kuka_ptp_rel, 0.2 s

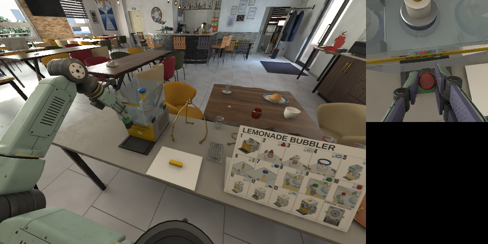R joints -72 91 58 92 82 94 12, 763 189 257, 40 -28 -87, -57 -82 0, 23. Torso joints 596. Base. Camera 240 -14 578, 77 -13 -62, -16 -99 0

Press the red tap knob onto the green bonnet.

PTP_REL {A1 -0.27, A2 0.59, A3 -0.64, A4 -0.15, A5 -0.65, A6 0.57, A7 -0.01}
GRIP(0.0)
